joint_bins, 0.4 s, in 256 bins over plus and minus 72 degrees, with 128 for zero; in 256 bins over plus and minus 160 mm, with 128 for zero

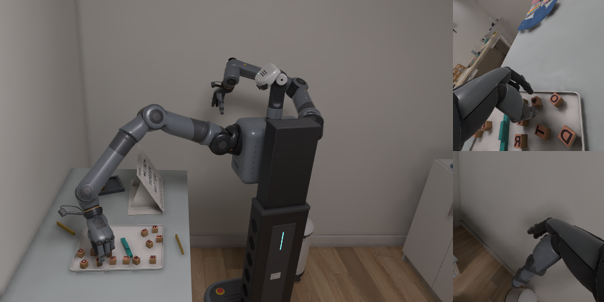R joints 103 38 -62 93 -107 95 -106, 498 86 331, 0 0 -100, 100 0 0, 96, tips 17 -13 122, 29 106 123, 6 107 125, -18 107 121. L joints -2 117 -119 74 -12 55 -74, -158 703 44, 0 -1 -100, 90 43 0, 16, tips 16 -24 123, 26 -69 124, 6 -44 75, -13 -40 67. Torso joints 626. Base. Camera -1256 693 959, 85 -32 -42, -32 -94 8

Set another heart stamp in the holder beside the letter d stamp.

128 128 128 128 128 128 128 255 128 128 128 128 128 128 128 128 128 128 128 128 128 125 127 127 130 126 127 21 128 124 128 128 131 128 128 128 128 128 128 128 128 128 128 128
